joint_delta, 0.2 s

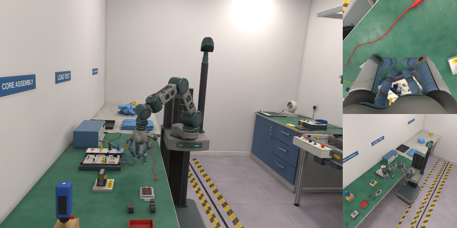R joints -11 61 28 98 18 56 14, 421 -306 104, -18 -6 -98, 20 -98 2, 24, tips 0 -21 158, 21 0 158, 0 21 158, -22 0 158. Torso joints 574. Base. Camera 1808 -324 607, -97 14 -18, 13 99 6

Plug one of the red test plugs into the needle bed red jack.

R456498520492429500667499t500500500i501500499m500500500r500500501
